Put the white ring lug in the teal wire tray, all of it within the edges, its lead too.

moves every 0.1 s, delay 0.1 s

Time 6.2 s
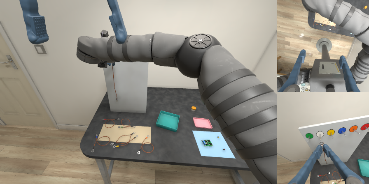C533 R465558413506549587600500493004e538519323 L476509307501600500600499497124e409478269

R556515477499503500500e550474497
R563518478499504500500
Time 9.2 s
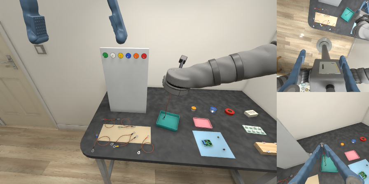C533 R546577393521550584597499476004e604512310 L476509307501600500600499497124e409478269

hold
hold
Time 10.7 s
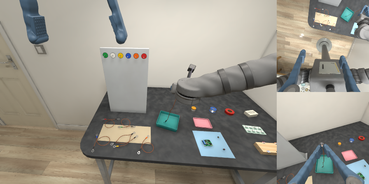C533 R558587393521550584597500476004e609513307 L476509307501600500600499497124e409478269

R506527544497500501500
R493530543497500501500
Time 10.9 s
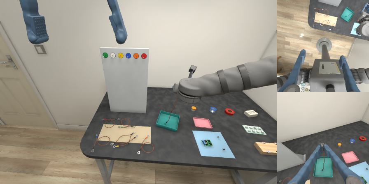C533 R561592402521552583597500476004e610518309 L476509307501600500600499497124e409478269

R479533534497499501500
R470536523496500501500
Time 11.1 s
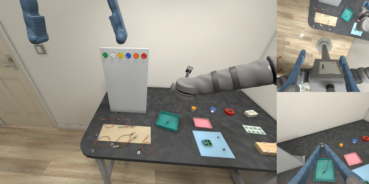C534 R560597405521553582597500475004e607522311 L476509305501600500600499497124e409478268

R464538509495499502500
R462538497495500502500
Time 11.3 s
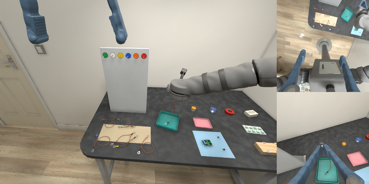C533 R555601410521555581597500476004e604524316 L476509307501600500600499497124e409478269

R464538484494500502500e473513518
R467538475493500502500e476511514
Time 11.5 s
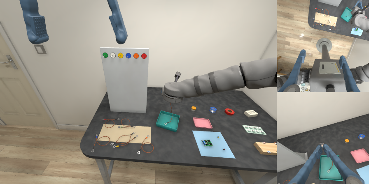C534 R548609406520558579597500475004e597528319 L477509305501600500600499497124e410478268

R474540468492499502500e483511511
R481541465492499502500
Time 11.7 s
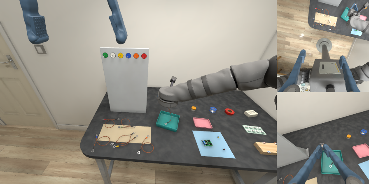C534 R545614403520560577597500475004e595529320 L477509305501600500600499497124e409478268

R490544465491500502500
R497545468490500502500
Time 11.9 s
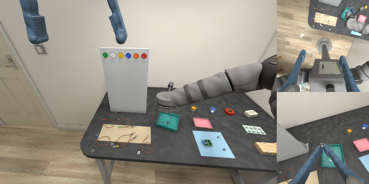C533 R541620400518564575597500476004e593531324 L476509307501600500600499497124e409478269

R505547475489500503500
R511548483488500503500e511523501
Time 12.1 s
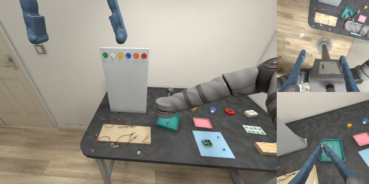C533 R541629394518569570597500476004e593535325 L476509307501600500600499497124e409478269

R516549494488500503500e513525500
R521549503487500503500e513526499
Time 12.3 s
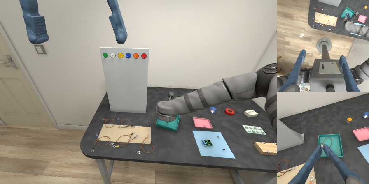C533 R542635392517573567597500476004e594537325 L476509307501600500600499497124e409478269

R525547511487500504500e513527498
R528544516488500504500
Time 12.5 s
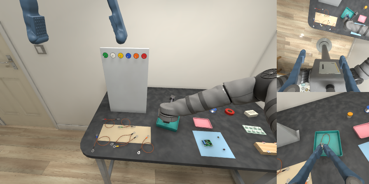C533 R546643393516577561597499476004e596541325 L476509307501600500600499497124e409478269

R527539517489500504500
R525533516491500503500
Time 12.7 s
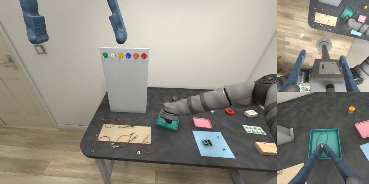C533 R551651396514583554597500476004e598548325 L476509307501600500600499497124e409478269

R520526513493499502500
R516519510
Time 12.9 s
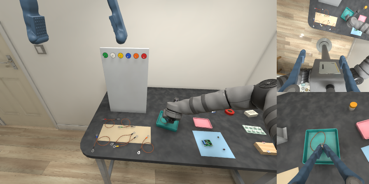C534 R555655396513585551597500475004e599550322 L477509305501600500600499497124e409478268

R511512507497500501500
hold
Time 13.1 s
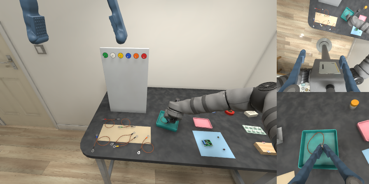C533 R556658400512586549597500476004e599552324 L476509307501600500600499497124e409478269

hold
R500500500500500500500
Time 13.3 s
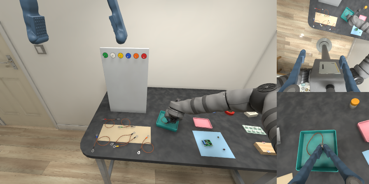C533 R557659400512587548597500476004e600553324 L476509307501600500600499497124e409478269

hold
hold
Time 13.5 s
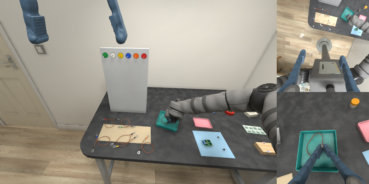C533 R557659400512587548597500476004e600553324 L476509307501600500600499497124e409478269

R500500500500500500522
hold
hold
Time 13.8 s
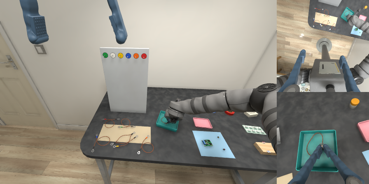C533 R557659400512587548597500476004e600553324 L476509307501600500600499497124e409478269

hold
hold
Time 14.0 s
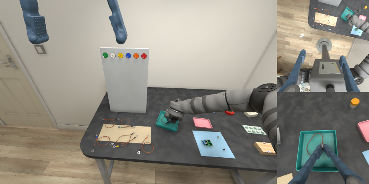C533 R557659400512587548597500476024e600553324 L476509307501600500600499497124e409478269

hold
hold
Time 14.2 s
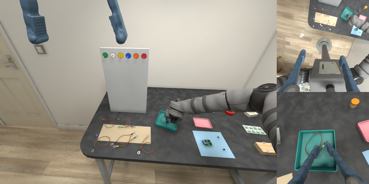C533 R557659400512587548597500476028e600553324 L476509307501600500600499497124e409478269

R500496499
R500489498
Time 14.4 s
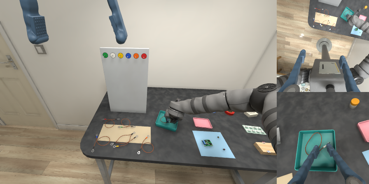C533 R557659400512587548597500476028e600553324 L476509307501600500600499497124e409478269

R499478495
R498467492500500500522
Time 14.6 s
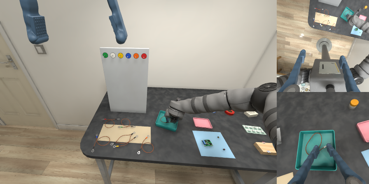C534 R558656397512587548597500476028e601551321 L477509305501600500600499497124e409478268

R497454489
R497443487500500500536
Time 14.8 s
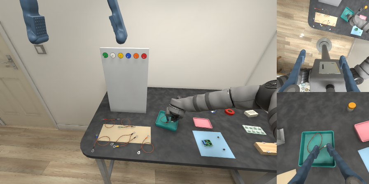C534 R558652396512587549597500476028e602550321 L477509305501600500600499497124e409478268

R497438486
R496438486
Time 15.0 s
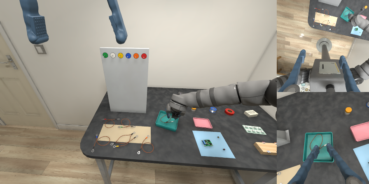C534 R557640394512586549597501476037e606541317 L477509305501600500600499497124e409478268

R497446487
R497456489e510481489
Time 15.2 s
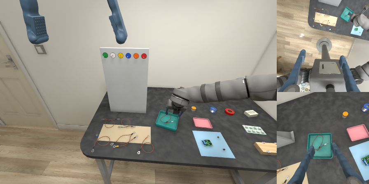C533 R556633394512586549597501476064e607538319 L476509307501600500600499497124e409478269

R498470493e509491492
hold
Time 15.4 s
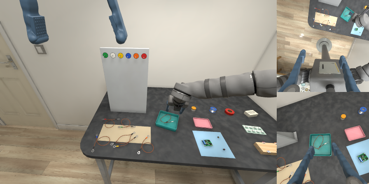C533 R555625392512586549597500476064e609534316 L476509307501600500600499497124e409478269

hold
hold
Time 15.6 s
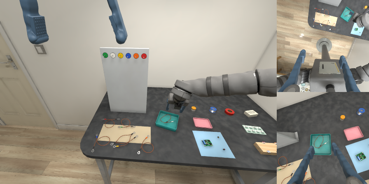C533 R555623392512587549597500476064e610534316 L476509307501600500600499497124e409478269

hold
hold
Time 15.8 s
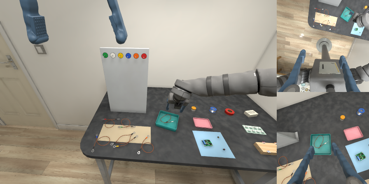C533 R555623392512587549597500476064e610534316 L476509307501600500600499497124e409478269

hold
hold
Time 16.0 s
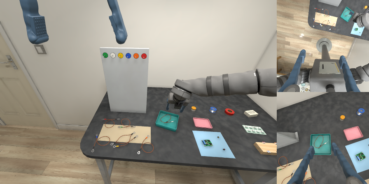C533 R555623392512587549597500476064e610534316 L476509307501600500600499497124e409478269

hold
hold
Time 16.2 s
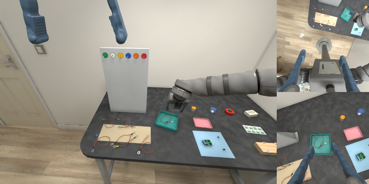C533 R555623392512587549597500476064e610534316 L476509307501600500600499497124e409478269

hold
hold
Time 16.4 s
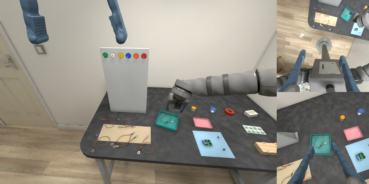C533 R555623392512587549597500476064e610534316 L476509307501600500600499497124e409478269

done
